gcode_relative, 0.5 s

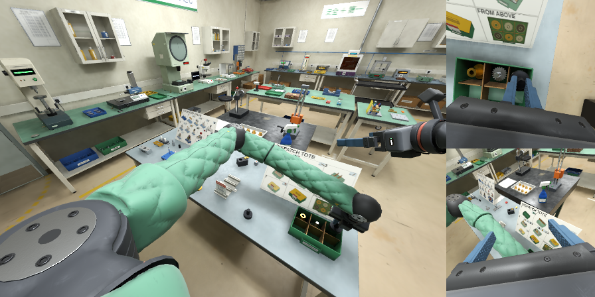R 673 -63 526, 56 63 -54, 76 -65 4, 110. L 699 -162 120, 32 -3 -95, -9 -100 0, 17. Base. Camera 138 48 757, 67 47 -57, 57 -82 -1

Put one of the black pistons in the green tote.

T2 G91 G1 X0.0 Y0.1 Z-52.1 A-0.1 B-0.6 C0.0 S0.0
